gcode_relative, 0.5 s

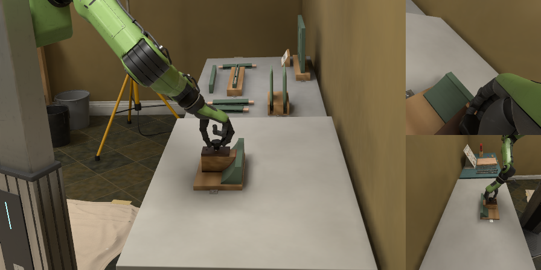R 288 -434 105, 2 -1 -100, 71 -71 2, 27, tips 14 26 124, 24 68 125, 6 68 125, -10 41 57. Base. Camera -1076 -1287 771, 78 51 -37, 53 -84 -5

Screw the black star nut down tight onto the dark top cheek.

G91 G1 X-0.2 Y0.3 Z-0.3 A0.8 B0.7 C-51.4 S12.3
M100 (thumb) 0.9 -0.5 1.1
M100 (ring) 0.0 1.0 -0.8
